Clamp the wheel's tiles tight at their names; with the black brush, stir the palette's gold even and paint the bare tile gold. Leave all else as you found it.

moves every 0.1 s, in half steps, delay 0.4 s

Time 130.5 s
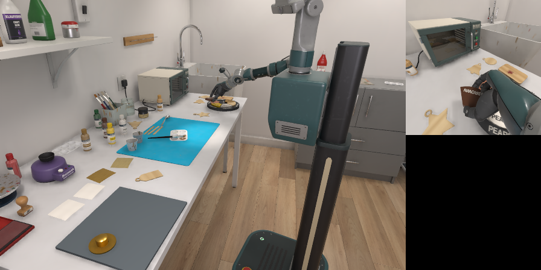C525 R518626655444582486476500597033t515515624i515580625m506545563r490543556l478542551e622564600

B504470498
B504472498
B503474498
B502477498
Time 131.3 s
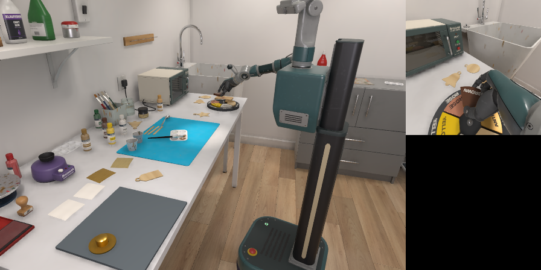C525 R531626681444582487478500598033t515515624i515580625m506545563r490543556l478542551e634564624

B501492500
B501495500
hold
hold
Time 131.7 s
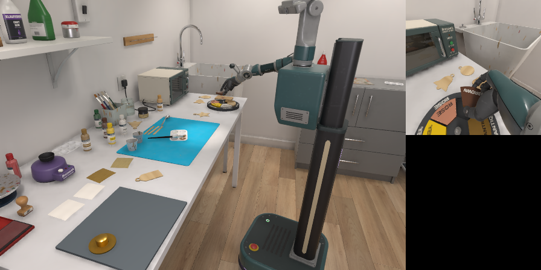C525 R534626687444582487478500598033t515515624i515580625m506545563r490543556l478542551e637564630

hold
hold
hold
R491514478500502500500
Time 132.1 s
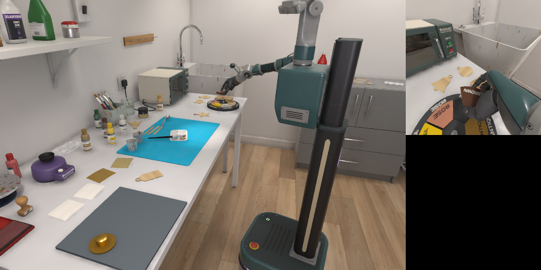C525 R534626688444582487478500598033t515515624i515580625m506545563r490543556l478542551e638564631

R482528464
R484536465500502500500t502510499i500490499
R490534477500502500500
R497522488
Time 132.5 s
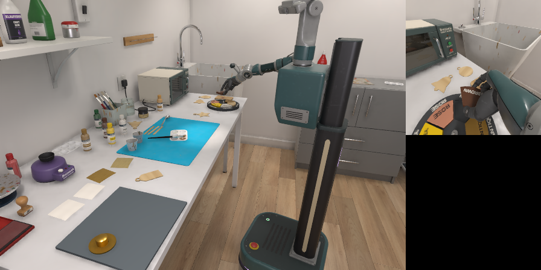C525 R534627687444582488479500598033t515515624i515580625m506545563r490543556l478542551e638564631

hold
hold
hold
R500498497
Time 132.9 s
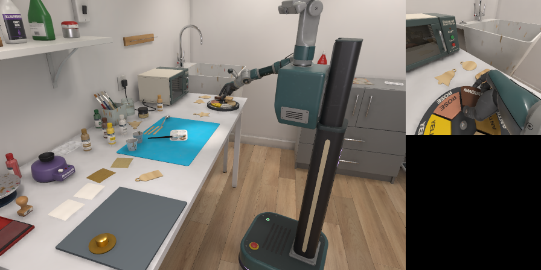C525 R531634682444582488480501598033t517515624i514580625m506545563r490543556l478542551e635566632

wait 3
R503500500502496501500
R503504500502494501500t499510499
R503506500
R501504498
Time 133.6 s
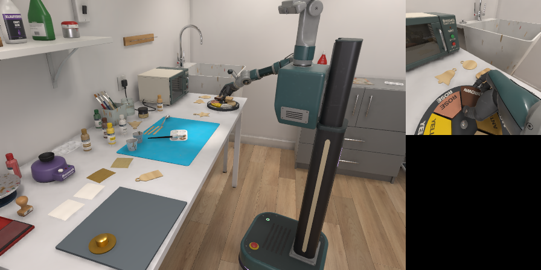C525 R531634682444582488480501598033t517515624i514580625m506545563r490543556l478542551e635566632

R500504497
hold
R501500496
hold
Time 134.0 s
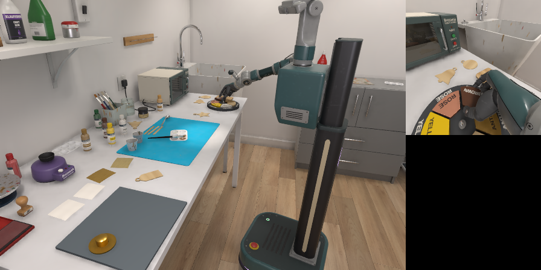C525 R532635682444582487477500597033t516515624i514580625m506545563r490543556l478542551e635566632

hold
hold
Rt500505500i501495500
Rt499500500i500499500
Rt500499500i500501500
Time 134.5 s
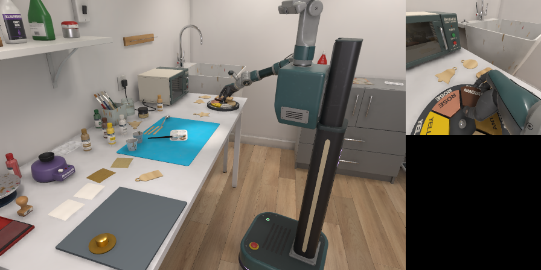C525 R532635682444582487477500597033t516515624i514580625m506545563r490543556l478542551e635566632

Rt500499500i500502500
Rt501498500i500502500
Rt500498500i500502500
Rt500498500m500499502r500499502l500499501
Rm500499506r500500504l500499503
Rr500499503l500499504
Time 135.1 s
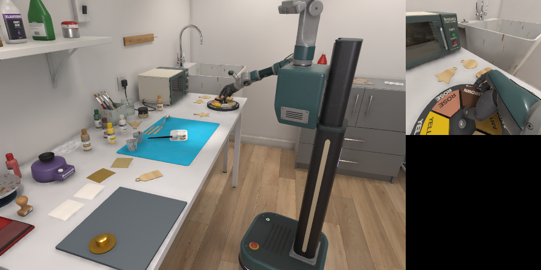C525 R532635682444582487477500597036t515513624i515582625m506545563r490543556l478542551e635566632

R502498494m500500506r500498507l501498506
R503500490m500500506
R504500485r500499505l500500502
R502500484l500500502
